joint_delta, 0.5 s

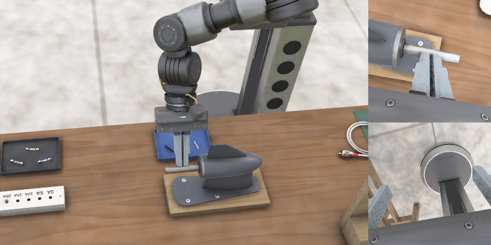R joints 152 -16 -126 77 -40 69 -164, 449 82 311, 0 0 -100, 0 -100 0, 110. L joints -16 130 -4 120 -71 -4 39, 355 645 128, 0 54 -84, 100 0 0, 3. Torso joints 638. Camera 542 1320 1070, -17 -63 -76, -98 17 8

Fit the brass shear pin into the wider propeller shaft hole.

R500499499499500501500500 L499499500499501498498515
